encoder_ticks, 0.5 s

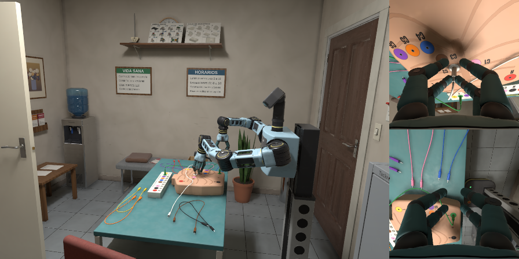R joints 116 81 -105 128 97 -100 -134, 363 -322 198, 0 -8 -100, -100 0 0, 23, tips 18 -20 131, 19 20 131, -19 20 131, -19 -19 131. L joints 72 -10 -72 62 -123 90 138, 511 -127 107, 19 -10 -98, 31 95 -4, 18, tips 19 17 131, 19 -17 131, -19 -9 130, -19 8 129. Torso joints 687. Base. Camera 300 1440 693, 15 -97 -19, -99 -16 2
3369,2972,856,3500,3146,915,522,23,18,-20,131,19,20,131,-19,20,131,-19,-19,131,2872,1935,1234,2748,643,3069,3621,18,19,17,131,19,-17,131,-19,-9,130,-19,8,129,687,0,0,2048

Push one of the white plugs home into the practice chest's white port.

3368,2968,862,3494,3152,926,579,23,18,-20,131,19,20,131,-19,20,131,-19,-20,131,2870,1940,1232,2758,641,3070,3626,23,19,20,131,19,-20,131,-19,-25,132,-19,26,131,686,0,0,2048
